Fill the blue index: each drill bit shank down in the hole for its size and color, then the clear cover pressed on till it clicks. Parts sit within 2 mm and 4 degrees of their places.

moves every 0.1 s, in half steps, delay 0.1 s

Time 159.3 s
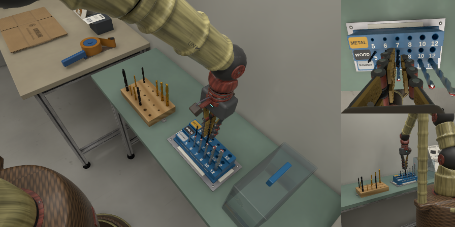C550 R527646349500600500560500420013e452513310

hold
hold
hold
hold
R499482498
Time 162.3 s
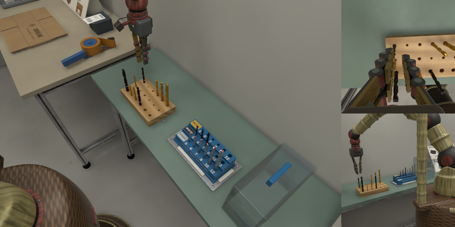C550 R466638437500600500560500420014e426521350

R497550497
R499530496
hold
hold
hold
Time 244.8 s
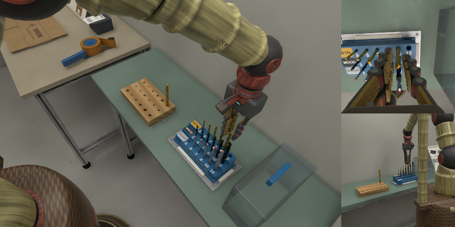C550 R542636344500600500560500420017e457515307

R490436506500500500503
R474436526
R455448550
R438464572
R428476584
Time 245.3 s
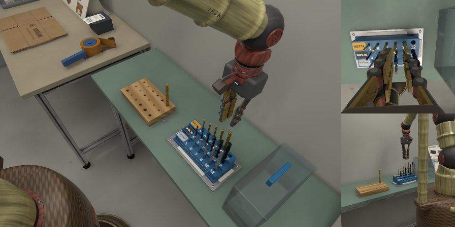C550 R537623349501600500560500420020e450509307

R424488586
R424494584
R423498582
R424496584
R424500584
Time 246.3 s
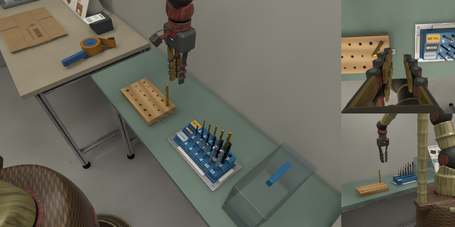C550 R500623393501600500560499420020e434507324

R468560532
R487564511
R497550497
R499530496
R499510498
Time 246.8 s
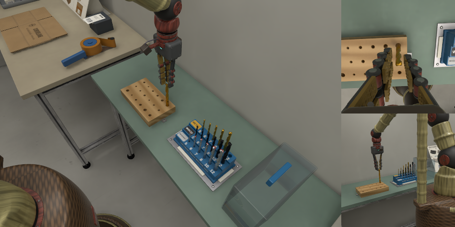C550 R493638402500600500560500420020e435513332

hold
hold
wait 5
R499496498500500500480
hold
hold
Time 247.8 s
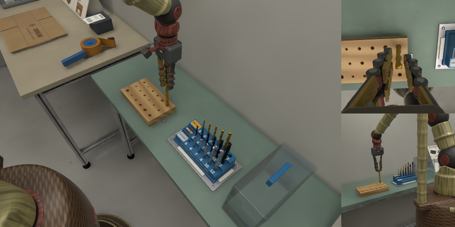C550 R493639402500600500560500420020e436514333

hold
hold
hold
hold
hold
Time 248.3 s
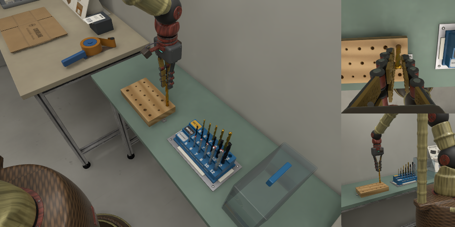C550 R493639402500600500560500420011e436514333

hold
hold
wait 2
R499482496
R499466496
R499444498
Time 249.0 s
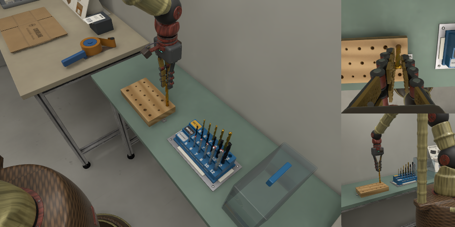C550 R493639402500600500560500420011e436513332

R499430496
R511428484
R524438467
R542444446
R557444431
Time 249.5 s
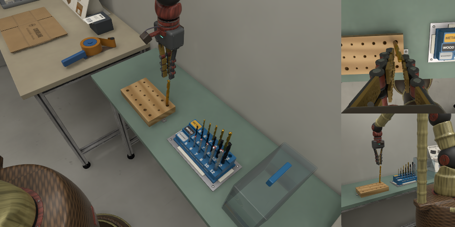C550 R495624399501600501560500420012e433508327

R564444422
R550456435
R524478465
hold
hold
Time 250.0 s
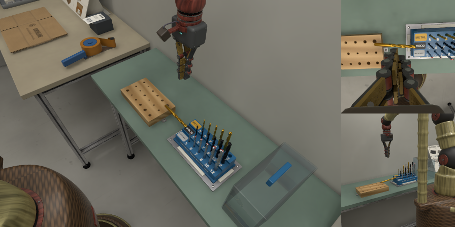C550 R507613384500600501560501420000e435504318

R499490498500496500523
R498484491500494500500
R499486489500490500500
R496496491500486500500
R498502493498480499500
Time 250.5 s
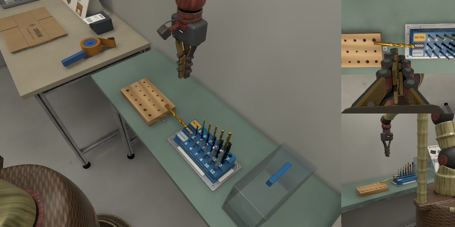C550 R507612384500600500563500423000e434504318

R498508493498474501500
R496512493498468501500
R496514491498464501500
R494514490496464499500
R496516491496462499500
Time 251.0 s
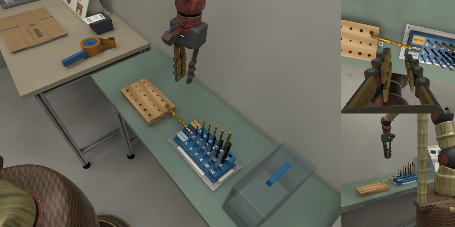C550 R507615383500600498580499440023e435504318

R496516493496462499500
R496516493498462501500
R496516493498462501500
R496516491496462501500
R496516491496462499500
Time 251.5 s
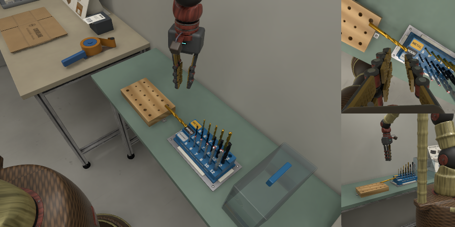C550 R506620381501600495595498470023e436506320

R496516491498462499500
R496516491498462499500
R496518491496462501500
R498522493496462501500
R498524493498464501500
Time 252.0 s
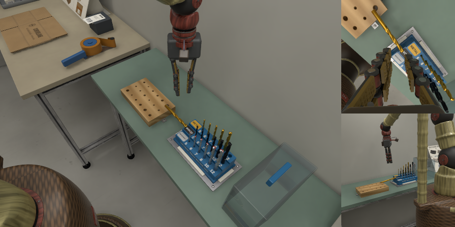C550 R505625380503600492600497503023e436507321

R498526493498464499500
R496530491496462499500
R494540490496462499500
R495552488498464501500
R497570489498466499500
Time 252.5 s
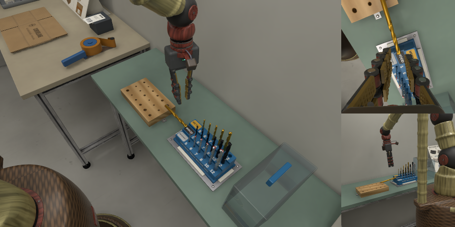C550 R505633379506599490593498536023e437509323

R498584491498470499500
R496586493498482499500
R497572495500492500500
R497548495
R497528495
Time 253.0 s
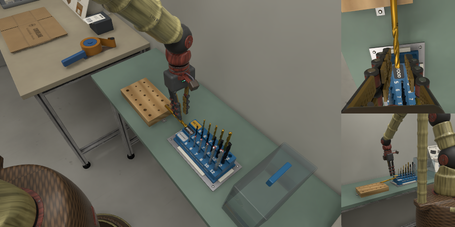C550 R505654377507599489584500554023e442517329

R497510495
hold
hold
R499508496
R499520496
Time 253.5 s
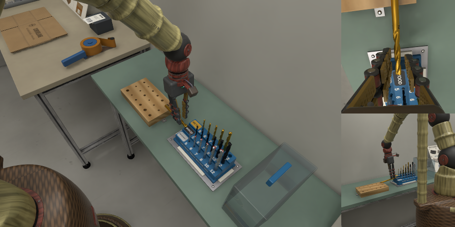C550 R504658377507599490584500554023e444518330

R500524494
R501516496
R499508496
R499504496
hold
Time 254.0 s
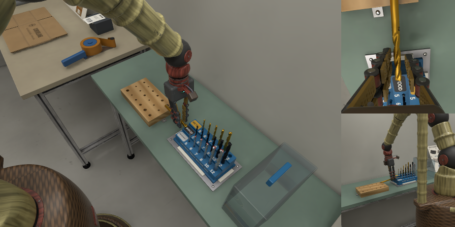C550 R505663377507599489584500554023e445521331

hold
R499496498500498500477
hold
hold
hold
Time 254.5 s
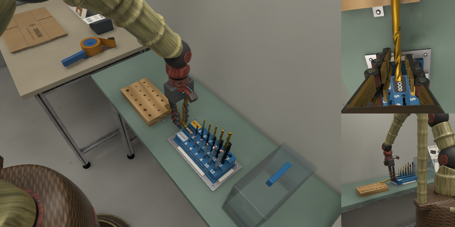C550 R505663376507599489583500555023e445521331

hold
hold
hold
hold
hold
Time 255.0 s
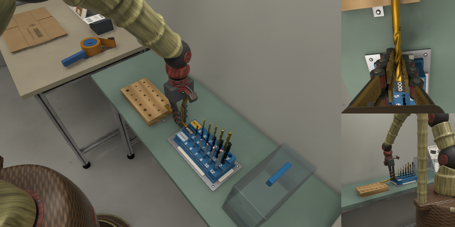C550 R505663376507599489583500555011e445521331

hold
hold
hold
R499482498
R499466498
R496444501497500495500
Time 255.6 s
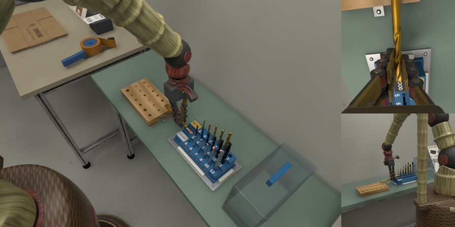C550 R505662376507599489583500555010e445521331

R489436503493500494500
R476440510485496487500
R468454516478494481500
R461462520474494476500
R460462524472494473500
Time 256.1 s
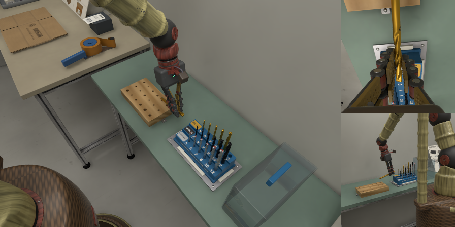C550 R500649379518596479582497557010e437515331

R458460523472492473500
R457460521472492473500
R457460519472492473500
R457462519470494475500
R459464522472494475500
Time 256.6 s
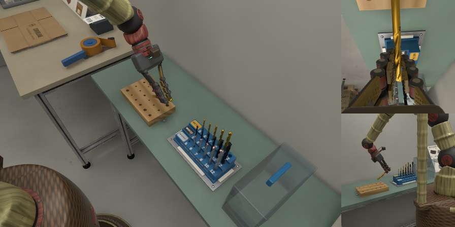C550 R489640385541581459577493564010e425516340

R461466520474494476500
R469474514477494479500
R474482509480496482500
R477490508480496482500
R477492508477494479500
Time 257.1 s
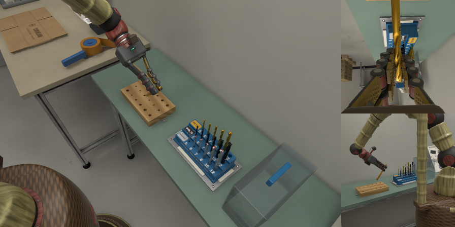C550 R481634390557562446573493568010e417521351

R473494509474492476500
R470494510472492473500
R470494510470492473500
R472494511470494473500
R472496511472494473500
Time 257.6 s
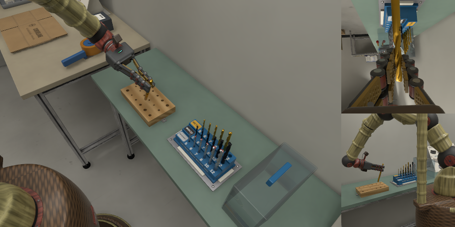C550 R474633393571534438567496574010e410533362

R472496511474494474500
R475496507477494479500
R480496505480494482500
R485504502485496485500
R487512501489496488500
